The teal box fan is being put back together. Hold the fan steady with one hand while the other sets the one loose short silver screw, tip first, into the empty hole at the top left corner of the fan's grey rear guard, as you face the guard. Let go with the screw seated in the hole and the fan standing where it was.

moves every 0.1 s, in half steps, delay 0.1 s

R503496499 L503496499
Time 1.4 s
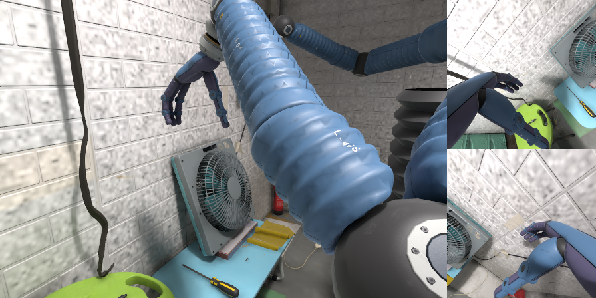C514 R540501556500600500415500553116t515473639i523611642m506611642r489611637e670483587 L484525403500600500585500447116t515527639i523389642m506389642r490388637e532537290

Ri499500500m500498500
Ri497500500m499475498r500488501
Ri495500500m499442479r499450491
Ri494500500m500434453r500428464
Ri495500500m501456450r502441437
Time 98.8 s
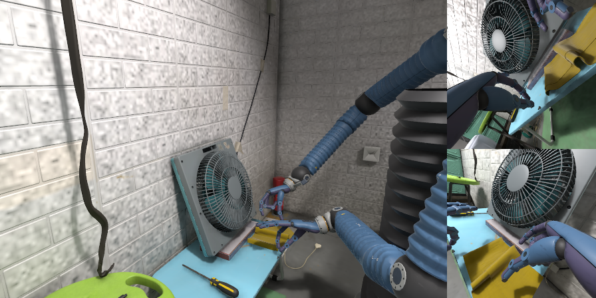C514 R551645519475581447403480515046t515498643i515584642m507535581r491532571e674528574 L553654471441579482580554473055t523456646i523440643m504330620r482340615e590594354

hold
L501500498t500505500i499490500m500501501
L501504496499500497500
L502506494497502497500t500501500i500490500
L500508494t500495499
L500508494498502499500t500495500
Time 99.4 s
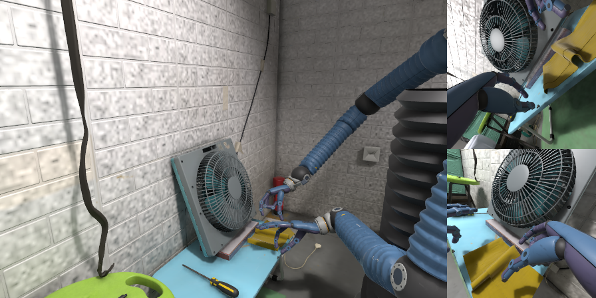C514 R551645519475581447403480515046t515498643i515584642m507535581r491532571e674528574 L553655470442579481581552472064t523459646i523430643m504331621r483340615e590594353

L502506494497500497500t500495499
L502506494497500497500t501500500
L501508496496502499500t500504500
L500508494496502499500
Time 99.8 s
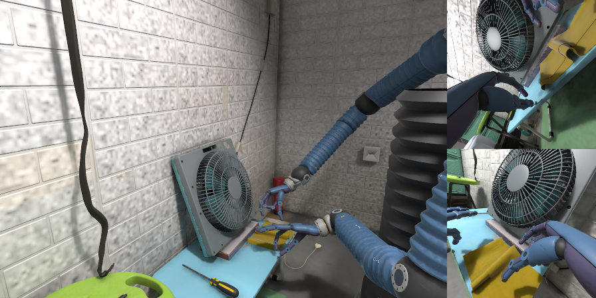C514 R551645519475581447403480515046t515498643i515584642m507535581r491532571e674528574 L553657469443580480581550471059t523454645i523428643m504331621r483340615e590594353

L500506494t499503500
L501506496499502497500t500497500
L501506496t500495500
L501502496498500499500t500497500
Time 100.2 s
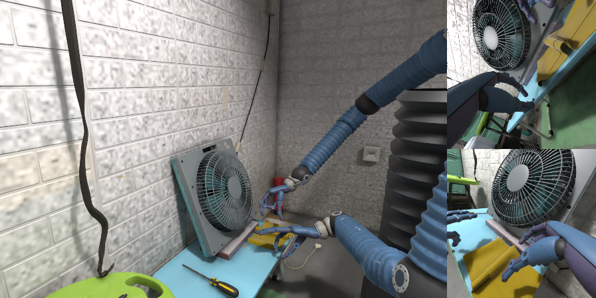C514 R551645519475581447403480515046t515498643i515584642m507535581r491532571e674528574 L553659468444580479581549468063t523457646i523427643m504331621r483340615e590594352

L501498498t500504500
Lt499508500
Lt500504500
Lt500497500
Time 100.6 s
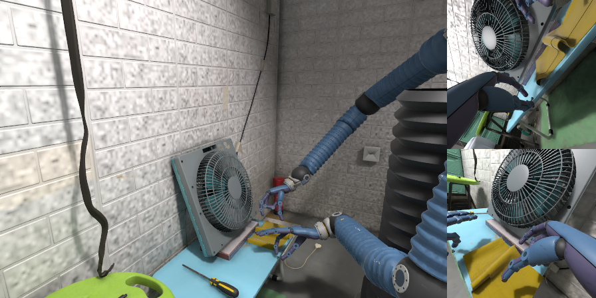C514 R551645519475581447403480515046t515498643i515584642m507535581r491532571e674528574 L553660468444580478581548468064t523458646i523427643m504331621r483340615e590594353

L500500500
L499502502t501495500
L497502501501502503500t500502500
L497502501t500505500
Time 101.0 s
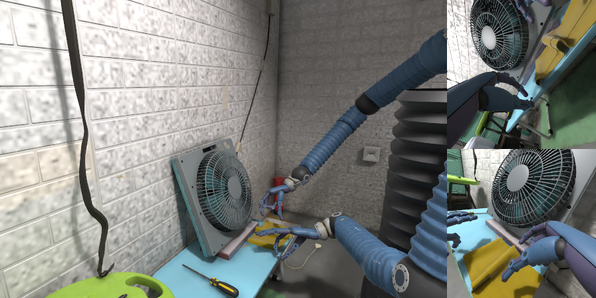C514 R551645519475581447403480515046t515498643i515584642m507535581r491532571e674528574 L553661468444580478581548468061t523456646i523427643m504331621r483340615e591594353

L498504499t499507500
L499502502499500502500t499506500
L499502502t500502500
L499502502501500503500t501494499
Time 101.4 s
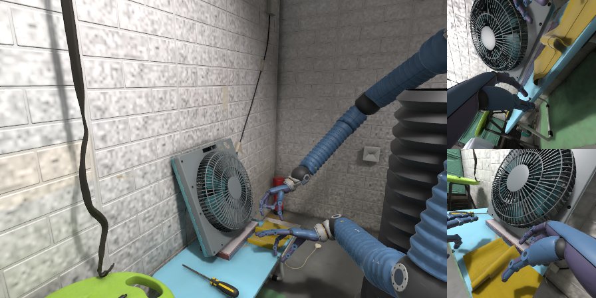C514 R551645519475581447403480515046t515498643i515584642m507535581r491532571e674528574 L553662468443579478580550467067t522461646i523427643m504331621r483340615e591594353

hold
hold
Lt500499500
hold
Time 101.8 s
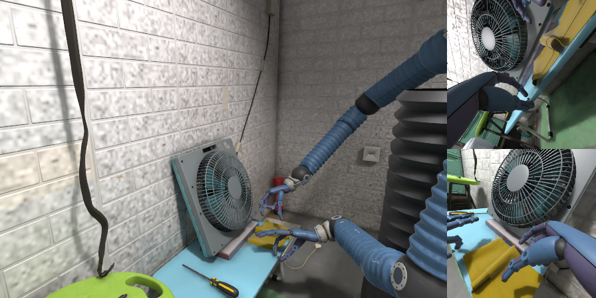C514 R551645519475581447403480515046t515498643i515584642m507535581r491532571e674528574 L553662469442578479580551467062t523456645i523427643m504331621r483340615e591594354

hold
Lt500501500
hold
hold
hold
Lt500499500m500499499
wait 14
L498498499
L497498501500502500500e490498505
hold
L498496499501502503500
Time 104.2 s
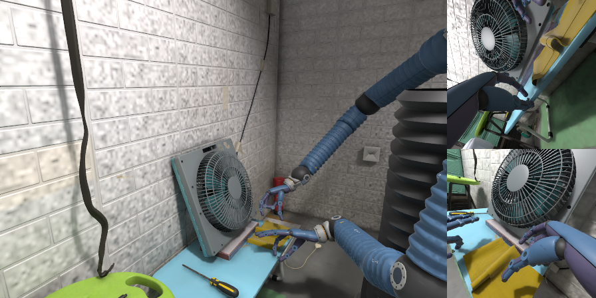C514 R551645519475581447403480515046t515498643i515584642m507535581r491532571e674528574 L552663469442578479580550467062t523456646i523427643m504330620r483340615e590594354

hold
L498496499
hold
hold
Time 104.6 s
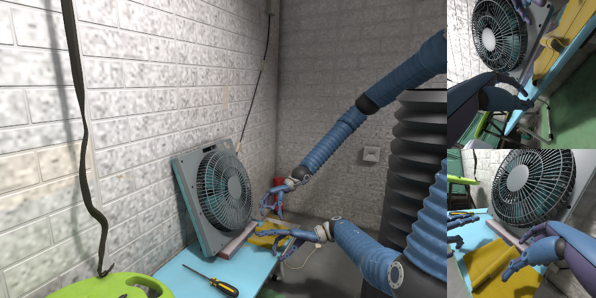C514 R551645519475581447403480515046t515498643i515584642m507535581r491532571e674528574 L552662469441578480579552466062t523456646i523427643m504330620r483340615e589594354

hold
Li500502500
hold
hold
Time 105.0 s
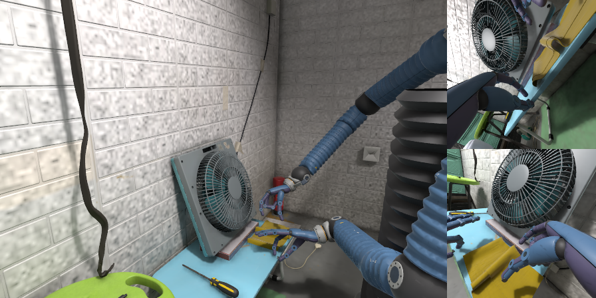C514 R551645519475581447403480515046t515498643i515584642m507535581r491532571e674528574 L552662469441578480579551466062t523456646i523428643m504330620r483340615e589594354

Li500502500
hold
Li500502500
Li500502500
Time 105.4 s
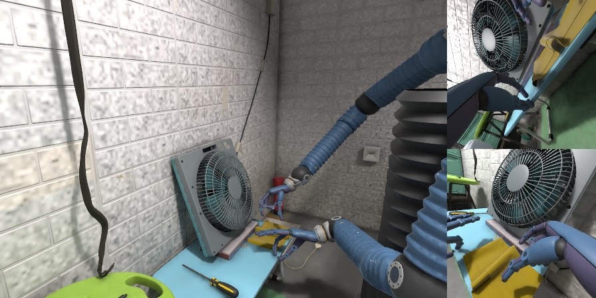C514 R551645519475581447403480515046t515498643i515584642m507535581r491532571e674528574 L552662469441578480579551466061t523456646i523431643m504330620r483340615e589594354

hold
hold
hold
hold
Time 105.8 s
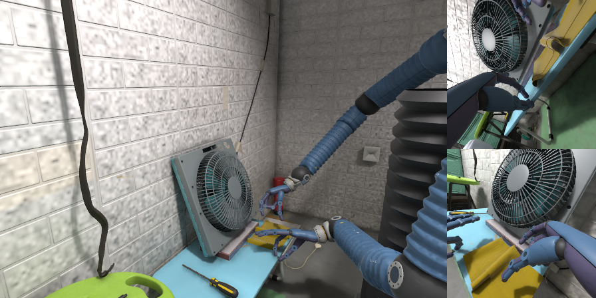C514 R551645519475581447403480515046t515498643i515584642m507535581r491532571e674528574 L552662469441578480579551466060t523456646i523433643m504330620r483340615e589594354

hold
hold
hold
hold
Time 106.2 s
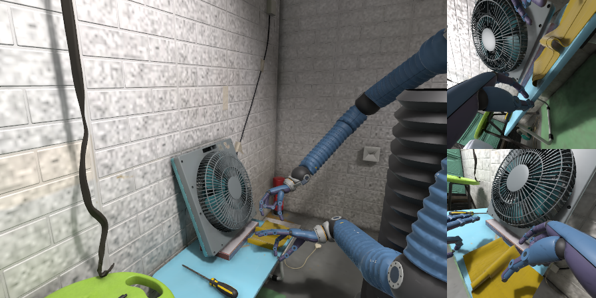C514 R551645519475581447403480515046t515498643i515584642m507535581r491532571e674528574 L552662469441578480579551466060t523456646i523433643m504330620r483340615e589594354

hold
L501496498
hold
hold
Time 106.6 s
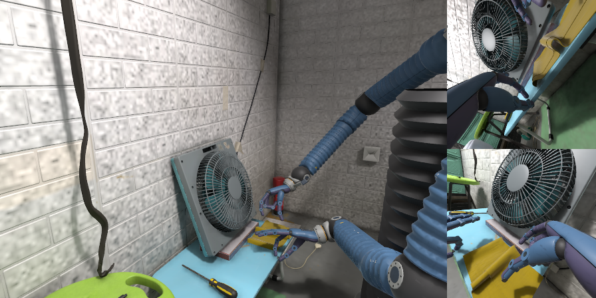C514 R551645519475581447403480515046t515498643i515584642m507535581r491532571e674528574 L552662469441578480579551466060t523456646i523433643m504330620r483340615e589594354

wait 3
Li500501500
hold
hold
Li500501500
hold
Li500501500
Li500501500
Li500501500
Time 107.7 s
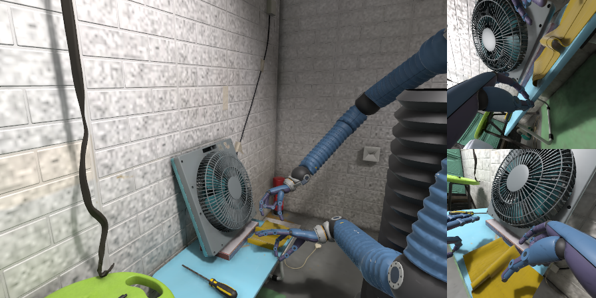C514 R551645519475581447403480515046t515498643i515584642m507535581r491532571e674528574 L552662469441578480579551466058t523456645i523434643m504330620r483340615e589594354

Li500501500
Li500501500
Li500502500
hold
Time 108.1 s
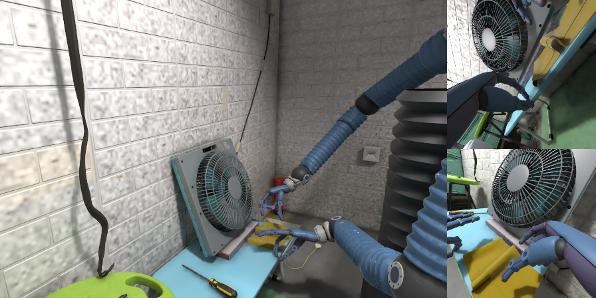C514 R551645519475581447403480515046t515498643i515584642m507535581r491532571e674528574 L552662469441578480579551466058t523456646i523435643m504330620r483340615e589594354

hold
hold
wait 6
L500496500
hold
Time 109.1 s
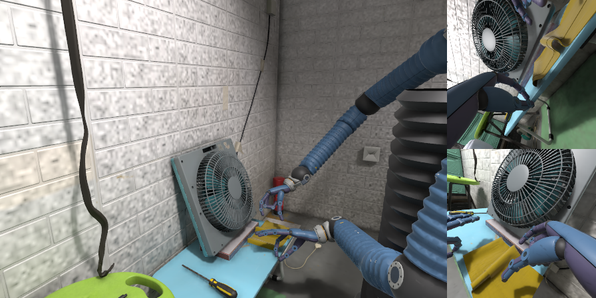C514 R551645519475581447403480515046t515498643i515584642m507535581r491532571e674528574 L552662469441578480579551466058t523456646i523436643m504330620r483340615e589594354

L503494499
hold
L501494498
hold
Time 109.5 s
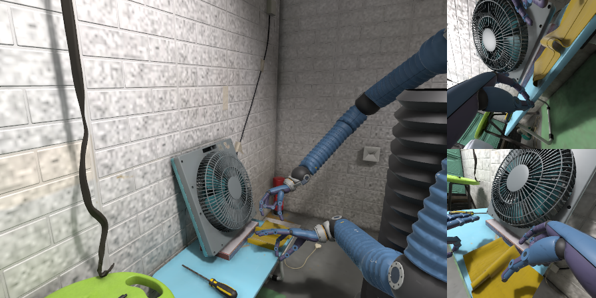C514 R551645519475581447403480515046t515498643i515584642m507535581r491532571e674528574 L552662469441578480579551466058t523456646i523436643m504330620r483340615e589594354

hold
hold
L500492500
L500486500
L496480501
